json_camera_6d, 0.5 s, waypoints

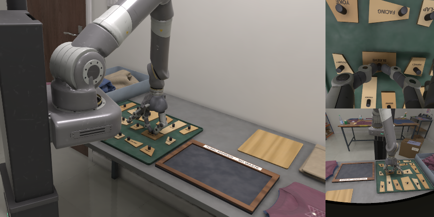R -45 93 1476, -10 91 41, -79 -32 52, 7, tips 0 -18 175, 30 119 162, 0 13 178, -30 119 162. Base. Camera 713, 8 -91 -40
{"arm": {"position": [-0.045, 0.093, 1.476], "rotation": [-0.601, 0.277, -0.750, -0.793, -0.320, 0.517], "gripper": 0.007, "thumb": [0.000, -0.018, 0.175], "index": [0.030, 0.119, 0.162], "middle": [0.000, 0.013, 0.178], "ring": [-0.030, 0.119, 0.162]}, "base": [0.000, 0.000, 0.000]}

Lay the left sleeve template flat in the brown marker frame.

{"arm": {"position": [-0.041, 0.072, 1.463], "rotation": [-0.601, 0.277, -0.750, -0.793, -0.321, 0.517], "gripper": 0.000, "thumb": [0.000, -0.006, 0.170], "index": [0.030, 0.104, 0.172], "middle": [0.000, -0.006, 0.169], "ring": [-0.030, 0.104, 0.172]}, "base": [0.000, 0.000, 0.000]}
